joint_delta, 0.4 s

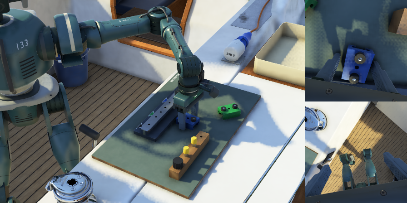R joints 147 10 -124 66 -33 99 -137, 449 -72 344, 0 0 -100, 0 -100 0, 110. L joints 56 96 -60 99 92 -86 41, 345 539 26, 0 1 -100, 60 -80 0, 64. Torso joints 250. Base. Camera 1438 111 956, -78 22 -59, 29 96 -3

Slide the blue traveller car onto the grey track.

L500500500500500500500471 B500500500
